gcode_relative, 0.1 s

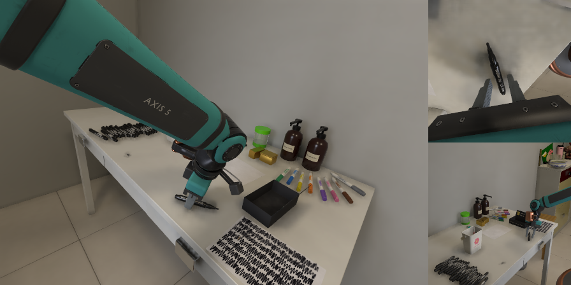R 461 -266 20, 25 23 -94, -94 30 -17, 34. Camera 22 -279 387, 91 -6 -40, -1 -99 11

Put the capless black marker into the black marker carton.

G91 G1 X-0.6 Y0.1 Z-0.3 A0.0 B0.0 C0.0 S0.0
